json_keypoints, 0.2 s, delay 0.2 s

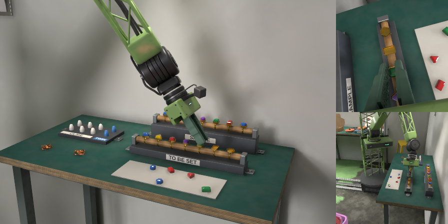R 995 62 59, 50 -29 -82, -50 -87 0, 13. Camera 816 -832 432, 8 95 -30, 100 -9 0
{"arm": {"points": [935.4, 96.2, 157.6, 1003.1, 76.3, 59.2, 986.7, 47.4, 59.3]}}

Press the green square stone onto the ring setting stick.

{"arm": {"points": [935.5, 97.0, 158.7, 1006.2, 82.5, 60.2, 983.8, 43.1, 60.3]}}
